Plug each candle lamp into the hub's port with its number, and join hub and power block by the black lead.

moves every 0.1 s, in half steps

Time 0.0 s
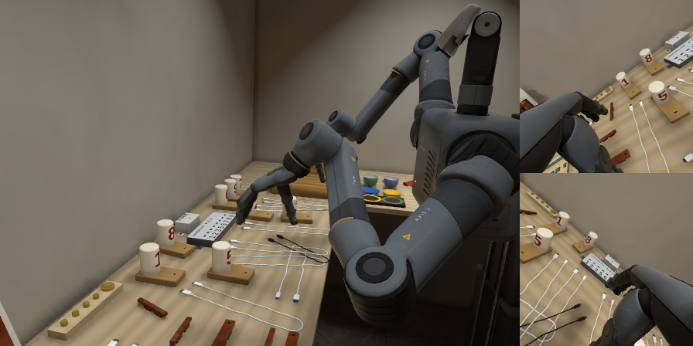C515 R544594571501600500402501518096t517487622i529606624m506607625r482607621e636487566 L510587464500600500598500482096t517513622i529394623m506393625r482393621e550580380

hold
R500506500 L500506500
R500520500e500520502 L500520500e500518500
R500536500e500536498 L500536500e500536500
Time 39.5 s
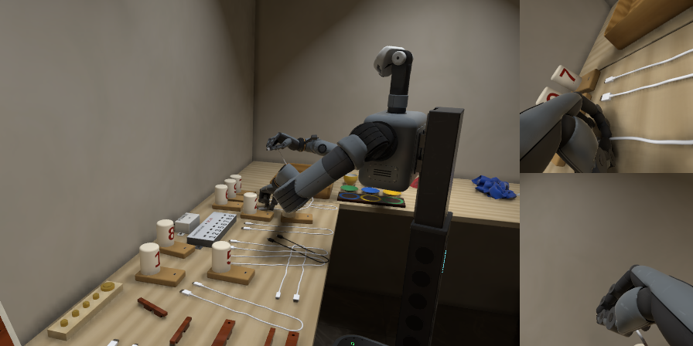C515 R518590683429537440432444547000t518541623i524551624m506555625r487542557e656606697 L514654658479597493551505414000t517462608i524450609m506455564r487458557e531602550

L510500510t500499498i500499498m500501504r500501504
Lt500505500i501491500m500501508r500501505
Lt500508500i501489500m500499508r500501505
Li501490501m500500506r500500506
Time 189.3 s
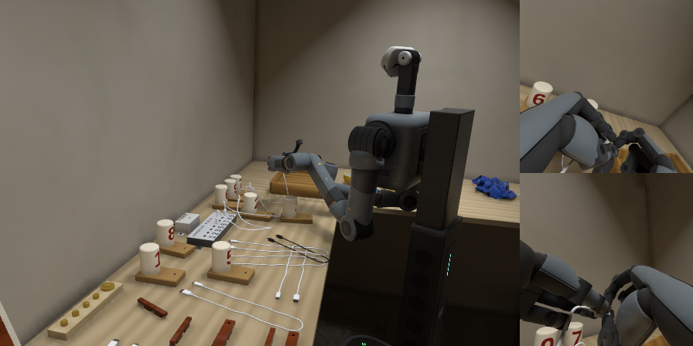C515 R530609677415546524482431570002t516532606i525558609m506545564r486543556e659630637 L527606672523536590597495477002t517467624i524448625m506447625r487460567e588630558

Lt502480494i499509496m500510495r500500498
Lt503470488i499513493m500515492r500500497
Lt503474490i499510495m500513493
Lt503476491i499509496r500500497
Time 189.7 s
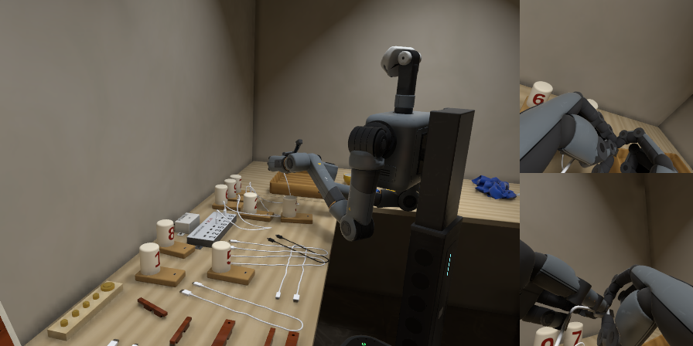C515 R530609677415546524482431570002t516532607i525557609m506545564r486543556e659630637 L527606672523536590597495477000t517463624i524451624m506448625r487460564e588630558

Lt503476490i499511495m500514493r500500497
Lt502477491i499510496r500500497
Lm500513493r500500497
hold
Lm500514493r500499497
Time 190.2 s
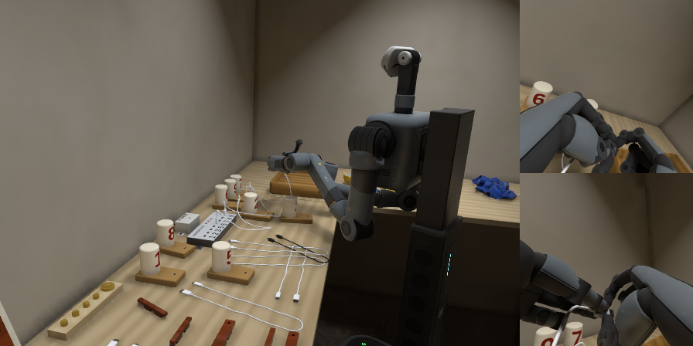C515 R530609677415546524482431570002t516532607i525557609m506545564r486543556e659630637 L527606672523536590597495477000t517462624i524451624m506447626r487460560e588630558

hold
Rt501505498i499494497
Rt501500500i500499500 Lr500499498
Rt500499500i500501500
Rt500498500i500502500
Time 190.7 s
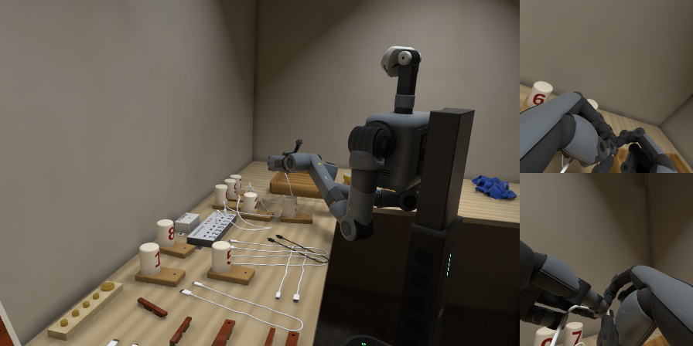C515 R530609677415546524482431570004t516531607i525558610m506545564r486543556e659630637 L527606672523536590597495477000t517462624i524451624m506447626r487458557e588630558

Rt500498500i500502500 Lt503474489i499512495m500515492r500499500
Rt500497500i500503500 Lt503476490
Rt501495500i501508499m500499504r500499504 Lt502477491i499511496m500514493
Rt501497500i501509499m500499507r500499505
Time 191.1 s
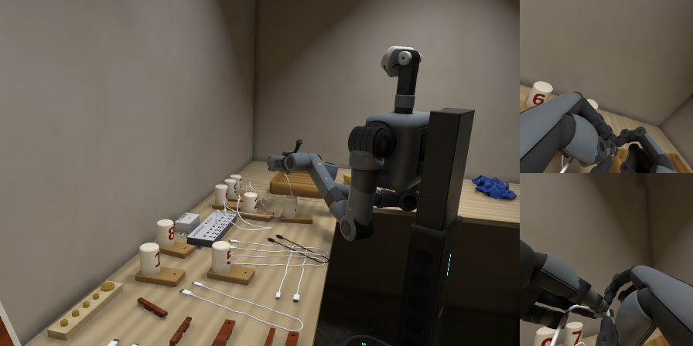C515 R530609677415546524482431570009t516527607i525562609m506544565r487542557e659630637 L527606672523536590597495477000t517462624i524451624m506447626r486457557e588630558

Rt501499501i501508500m500499507r500500506 Lm500515492
Ri500502500m500500506r500499506
R506498501i500499500m500500504
R516494500i500497500m500500503r500499503e517500511
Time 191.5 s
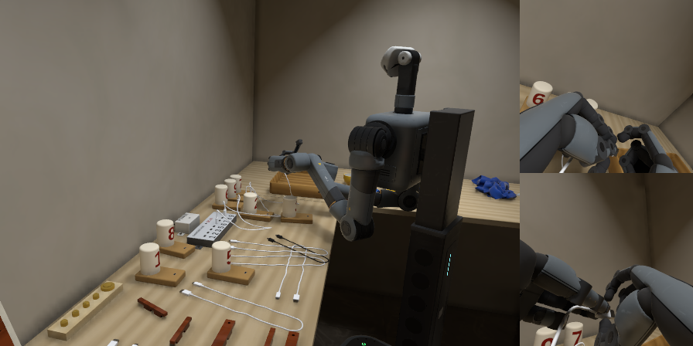C515 R530609677415546524482431570013t517526608i526568609m506544573r487541565e659630637 L528606672523536590597495477000t517463624i523453624m506448626r486457557e588630558

R527492502r500499502e528498523
R536490504e536498531
R531492503r500500501e531498528
R515496501e514498515
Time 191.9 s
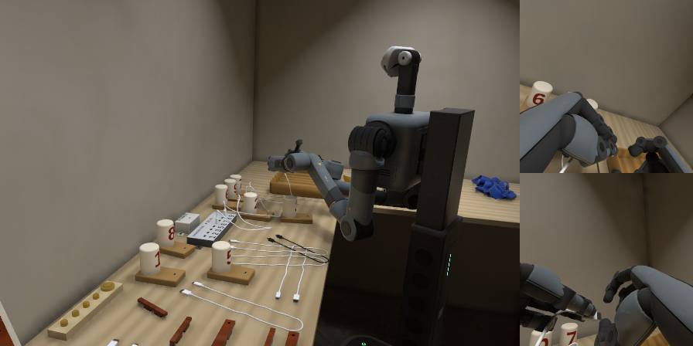C515 R537607677415546524482431570011t517526608i526566609m506543575r487540567e666630643 L528606672523536590597495477000t517463624i523453624m506448626r486457557e588630558

hold
hold
hold
L477496491495502503500e451500480
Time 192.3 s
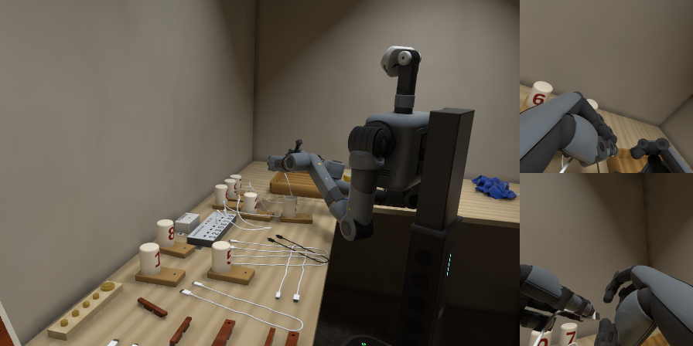C515 R537607677415546524482431570011t517526608i526566609m506543575r487540567e666630643 L527606672523536590597495477000t517463624i523453624m506448626r486457557e588630558

L451490480490504508500e401494461
L424486472484508512500e384482458
L408484465481510516500e388472468
L404480464476512522500
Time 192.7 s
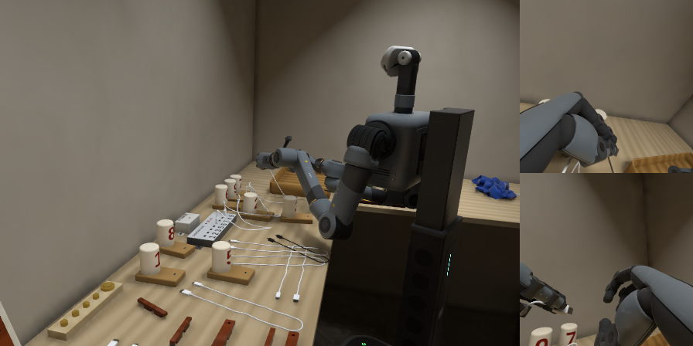C515 R537607677415546524482431570011t517526608i526566609m506543575r487540567e666630643 L513604666524547585596501472000t517463624i523453624m506448626r486457557e566627550

L401478463469514525500t503474489i499510495m500515492
L400480457465516526500t503471488i499512495m500516491
L400484448463516529500t504468486i499513494m500518490
L410492438464516531500t504467484i499513493
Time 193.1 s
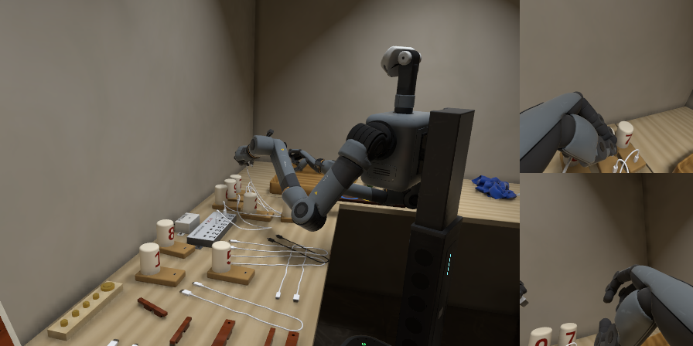C515 R537607678415546524482431570011t517526608i526566609m506543575r487540567e666630643 L491600656521571567591511460000t517463624i523453624m506448626r486457557e543614544

L424500427464518531500i499514493m500519489
L438508415462518531500t504468485
L447514407462518533500t504471487i499513494m500518490
L454524406462518531500t503477491i499510496m500516492r500500499
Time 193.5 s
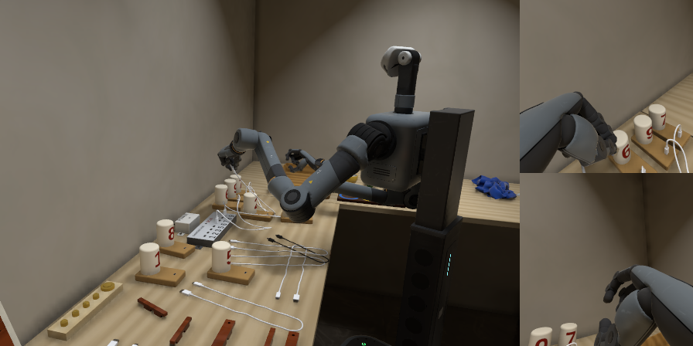C515 R537607678415546524482431570011t517526608i526566609m506543575r487540567e666630643 L476602637509590543580518444000t517462624i524452624m506448626r486457557e535603533

L459530407463516529500
L467542407465516528500i499511495
L476554411469516525500t502476490
L484566420472514523500
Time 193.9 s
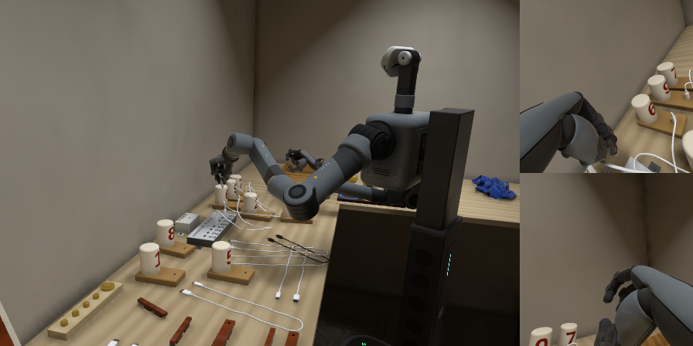C515 R537607677415546524482431570011t517526608i526566609m506543575r487540567e666630643 L468612616493598518569518430000t517463624i524452624m506448626r486457556e537597519

L492574434478510519500
L496576456483506514500
L499572476490504508500
L500560492
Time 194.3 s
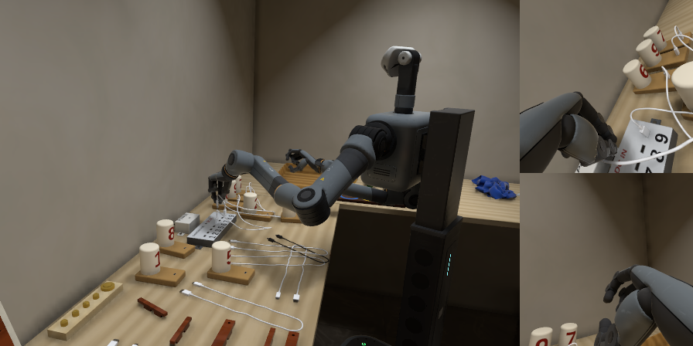C515 R537607677415546524482431570011t517526608i526566609m506543575r487540567e666630643 L466627605483598506563515424000t517463624i524452624m506448627r486457556e543598513

L502546498
L500524500
L500508500
hold
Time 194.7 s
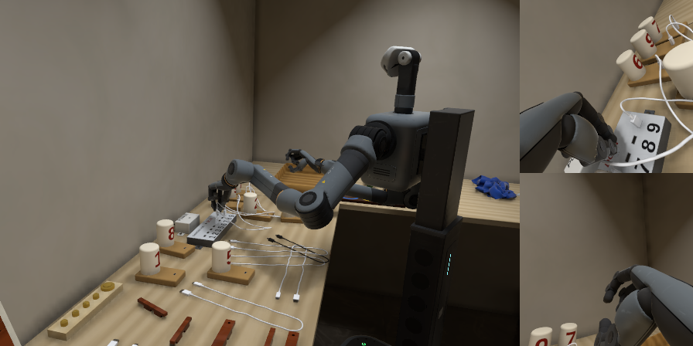C515 R537607677415546524482431570011t517526608i526566609m506543575r487540567e666630643 L466634605483598506563515424000t517463624i524452624m506448627r486457556e544600513

hold
hold
hold
L500498500
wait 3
L506504499498504502500
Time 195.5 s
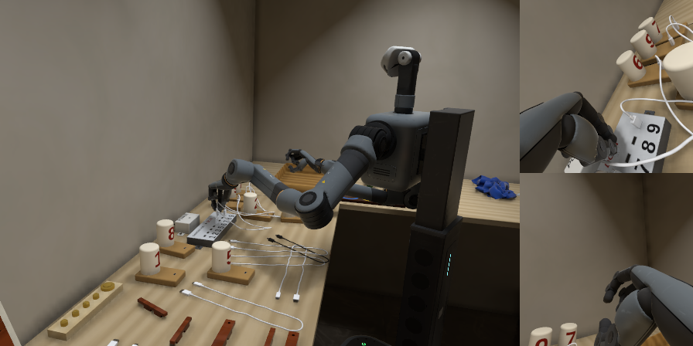C515 R537607677415546524482431570011t517526608i526566609m506543575r487540567e666630643 L466634605483598506562515423000t517463624i524452624m506448627r486457556e544600513

L510510498499506506500
L512514497499506506500
L512514497499506506500
L508512498499504504500
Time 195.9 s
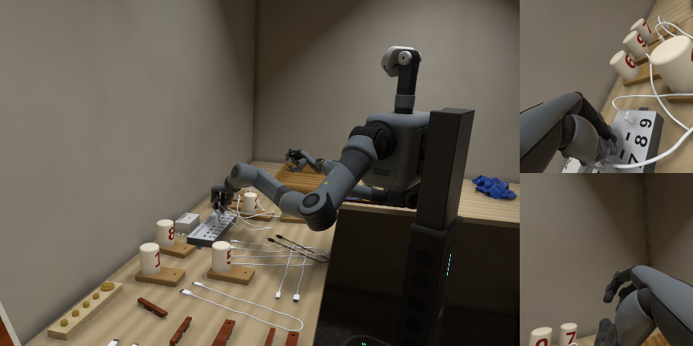C515 R537607677415546524482431570011t517526608i526566609m506543575r487540567e666630643 L468636604479597506558518421000t517463624i524452624m506448627r486457556e547600511

L504512501
L500510502
L500510500
L500510498
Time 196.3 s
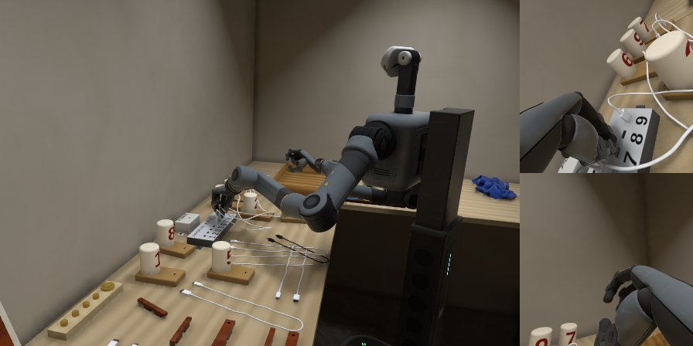C515 R537607677415546524482431570011t517526608i526566609m506543575r487540567e666630643 L469639604478597506558518420000t517463624i524452624m506448627r486457556e548601511

L502512498
L502510498t503474489i499511495m500516491r500500501
Lt503471487i499513494m500517490
Lt504468485i499515493m500519489
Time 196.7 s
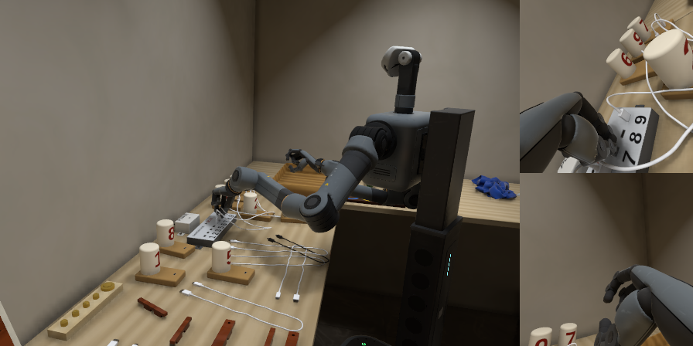C515 R537607677415546524482431570011t517526608i526566609m506543575r487540567e666630643 L469639604478597506558518420000t517462624i524452624m506448626r486457556e548601511

L500508498t504467485
L500510498t504466484i499516492m500520488
L499516496t504466483
L499522496t504466483
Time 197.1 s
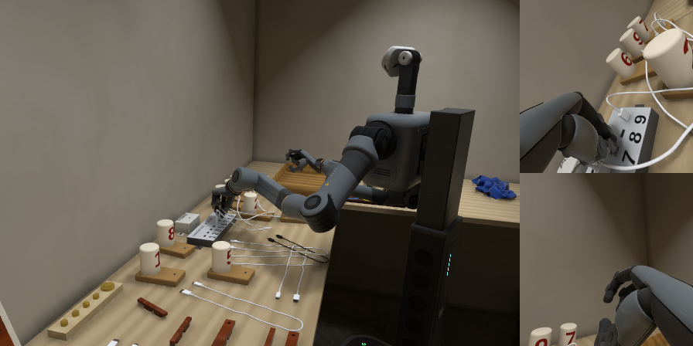C515 R537607677415546524482431570011t517526608i526566609m506543575r487540567e666630643 L469639604478597506558518420000t517462624i524452624m506448626r486457557e548602511

L499526496
L499528494
hold
L499520494
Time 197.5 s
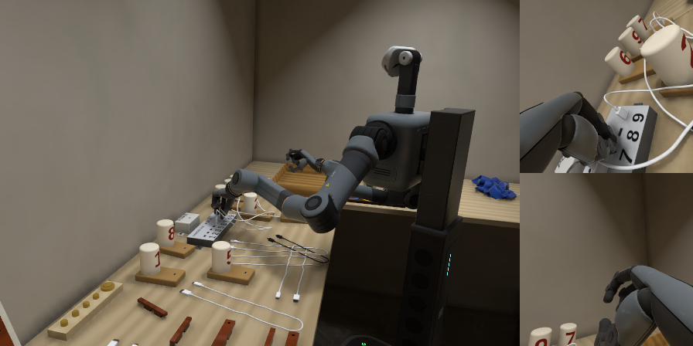C515 R537607678415546524482431570011t517526608i526566609m506543575r487540567e666630643 L469641604477597507557519420000t517461624i524452624m506448627r486457557e548602512

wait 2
L499520496
L499518496
L500508498
L500500500t503474489i499513494m500516491
L500500500t501491497i500504498m500506497
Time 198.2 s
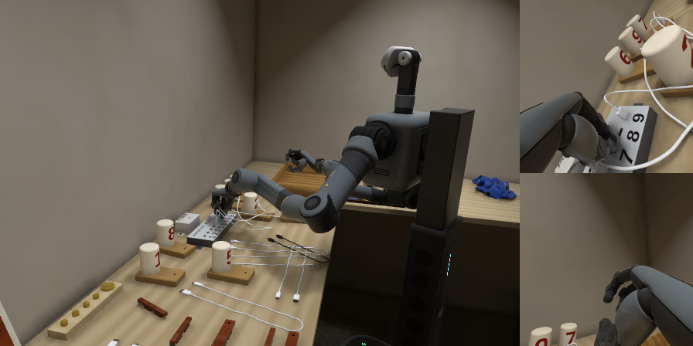C515 R537607678415546524482431570011t517526608i526566609m506543575r487540567e666630643 L469641604478597506558518420000t517462624i524452624m506448627r486457557e548602512

L500500500t500501500i500499500m500499500
Li500499500m500499500
Lt500501500i500499500m500499500
Lt500502500i500498500m500499500
Lt500505500i501490501m500494499r500501501
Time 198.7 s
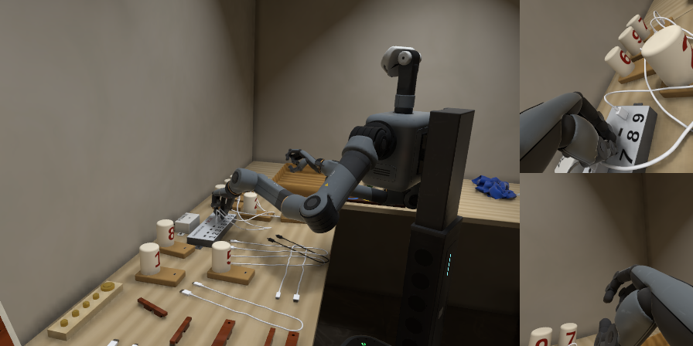C515 R537607677415546524482431570011t517526608i526566609m506543575r487540567e666630643 L469641604478597506558517420001t518464624i524449624m506445627r486457557e548602512

Lt499511499i502483500m500486497r500501505
Li501487499m500489497r500503507
Lt500504500i501494500m500495499r500502507
L500496500m500501500r500501505
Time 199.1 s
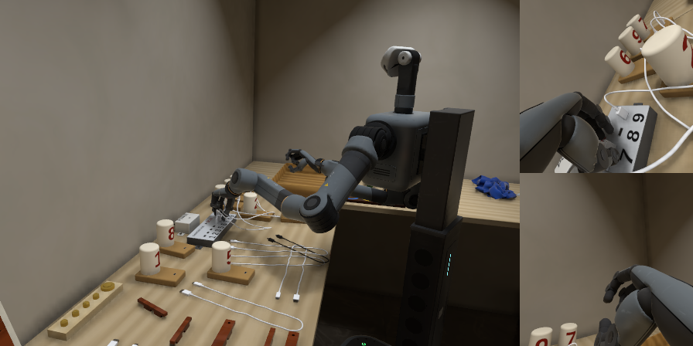C515 R537607677415546524482431570011t517526608i526566609m506543575r487540567e666630643 L469641604478597506558517420023t517473623i525435624m506433624r487460563e548602512

L500484500t500498500
L500468500t500501500i500498500m500498500
L500446500t500502500r500500501
L500434500m500498500
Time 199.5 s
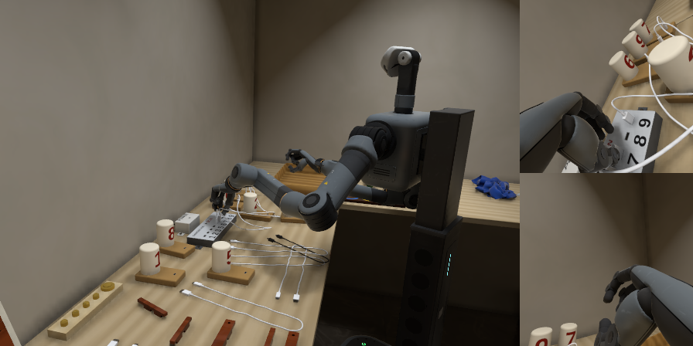C515 R537607677415546524482431570011t517526608i526566609m506543575r487540567e666630643 L469636604478597506558517420022t517472624i525434625m506434624r487460566e547600511

L502454500i500499500
L502482500t499502500
Lt499501500
hold
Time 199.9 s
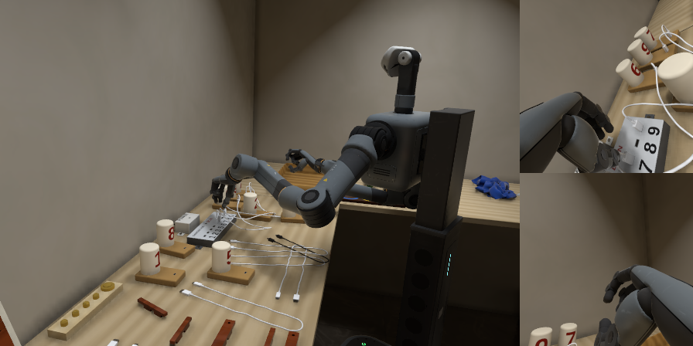C515 R537607677415546524482431570011t517526608i526566609m506543575r487540567e666630643 L469628604478597506558518420025t517474624i525433625m506432625r487460567e545597510

hold
hold
L500480500
L500458500
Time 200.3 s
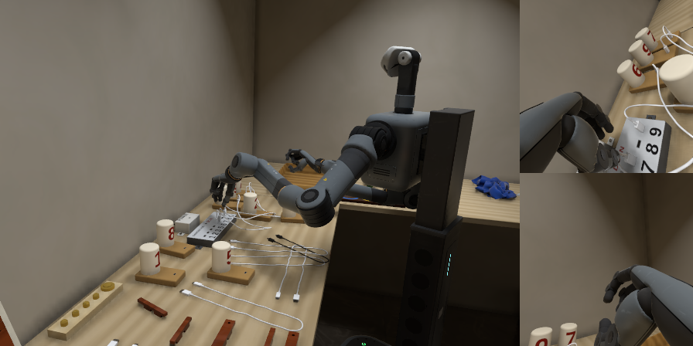C515 R537607677415546524482431570011t517526608i526566609m506543575r487540567e666630643 L468625604478597506558518420025t516475624i525433625m506432625r487460567e545597510

L500448500
L500452500
L500470500
L500490500
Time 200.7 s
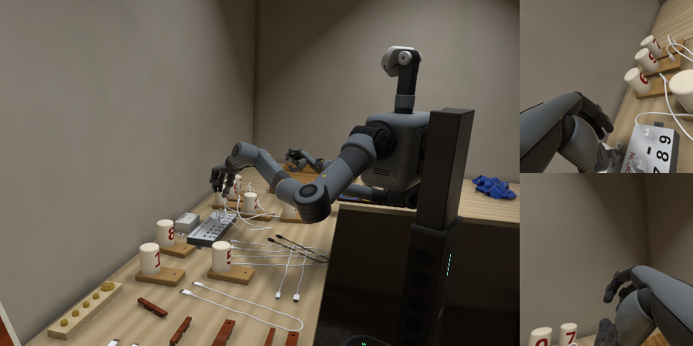C515 R537607677415546524482431570011t517526608i526566609m506543575r487540567e666630643 L469617604478597506558518420025t516475624i525433625m506432625r487460567e542593509

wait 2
Lt500501500i500498500m500501500
Lt500509501i501489502m500507496
Lt500522502i502476502m500518479
Lt500532499i503468499m500520463
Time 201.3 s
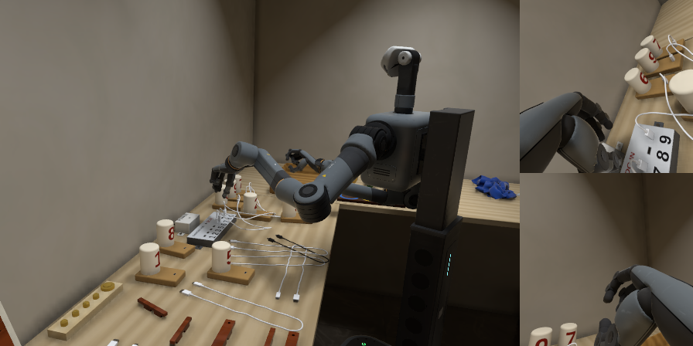C515 R537607677415546524482431570011t517526608i526566609m506543575r487540567e666630643 L468617604478597506558518420036t516484625i526420627m506442617r487460567e542593509

Lt501529497i503474497m500513461
Lm500505473
Lm500503490
Lm500501495
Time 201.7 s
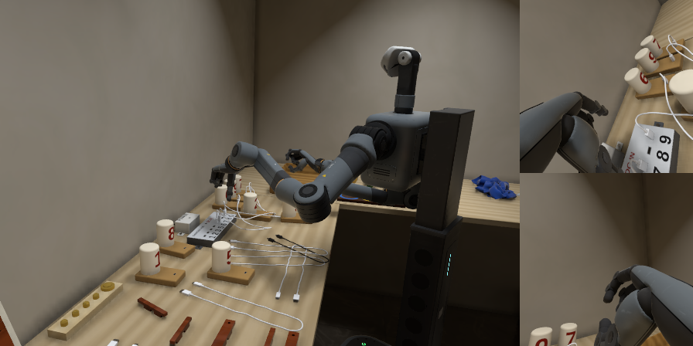C515 R537607677415546524482431570011t517526608i526566609m506543575r487540567e666630643 L468617604478597506558518420069t517512622i529396624m506456577r487460567e542593509

hold
Rt500499501i500502502m500500501
Rt500493508i501510511m500501512
Rt500480515i502524516m500510532
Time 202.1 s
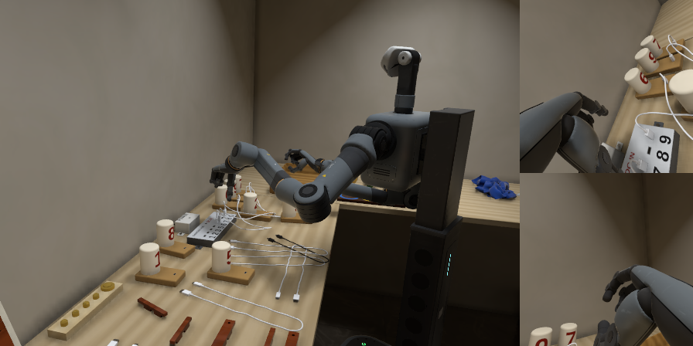C515 R537607677415546524482431570019t517522613i526573617m506543582r487540567e666630643 L468617604478597506558518420070t517513622i529396624m506456575r487460567e542593509

Rt500471514i503532512m500539546
Rt500469505i502526503m500560535
Rm500546516
Ri501505498m500529501
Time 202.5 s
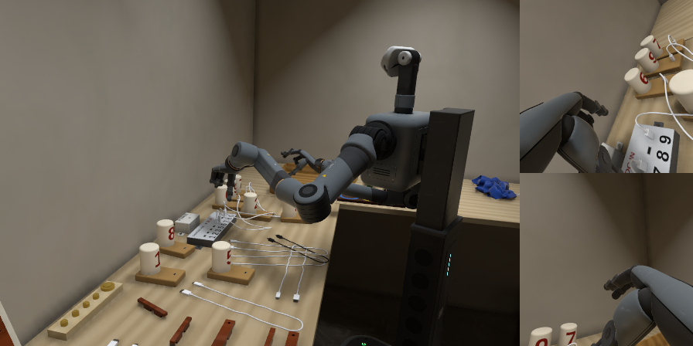C515 R537607677415546524482431570093t517489622i529601625m506599625r487540567e666630643 L468617604478597506558518420070t517513622i529396624m506456575r487460567e542593509

Rm500511499
hold
hold
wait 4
R500492510498496500500t500512502i500498500m500496500e502498518 L513498522498512498500t500497501i500504501
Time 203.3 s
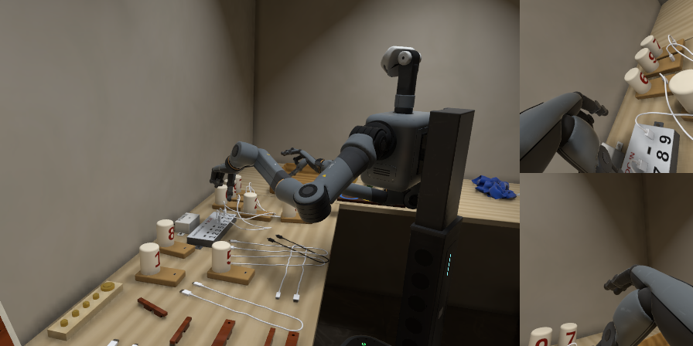C515 R537607677415546524482431570096t517488621i529602625m506607624r487540567e666630643 L468617604478597506558518420070t517513622i529396624m506456575r487460567e542593509

R502486520496490501500t500517502i499493500m500490500e506496538 L526498545496526499500t500491502i499510501
R502484528494486501500t500518501i499491499m500487500 L531498559495536497500t500489501i499511500
R503484530494484501500t500514500m500487500 L532498562495542497500t499489501i499509499
R502482528494482501500t500513500i499493499m500488500 L532496561493550497500t499490497i499508493
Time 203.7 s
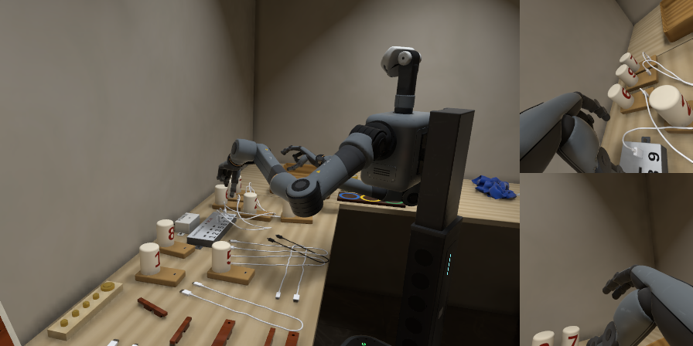C515 R537604682412546514476433570069t517507623i528591625m506594624r487540567e668629652 L475617616482598507537514408052t517501624i528409625m506456575r487460567e536590514

R502482526492480502500t500513500i499489500m500488500 L533498558493554495500t500489490i499511486
R502482528492478502500t500511500i499487500m500488500 L533498558493556495500t500488485i499511485
R503482532491476504500t500503500i499488500m500488500 L531498559493556495500t500490487i499510491
R503482532491474504500t500501500i500495500m500490500 L529498557493558495500t500490493i499511497
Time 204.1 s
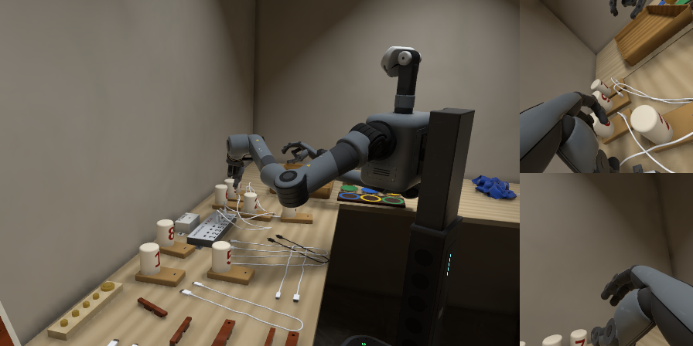C515 R537600687411545496465437569042t517519623i526578625m506578624r487540567e672624665 L482617628488599508497507400030t517486610i527423610m506456575r487460567e528587525

R501482533490474502500t500501500i500495500m500495500 L529498555493558495500t500489497i499510499
R501482531490474502500i500496500m500497500 L529498555493556495500t500490499i499506499
R501480531490476502500t501500500i500499500m500499500 L529498557493556495500t500496500i500501500
R503482530492478502500t501506499i500497499m500496499r500500498 L531498559493556495500t501499499i500504498m500500499r500500499
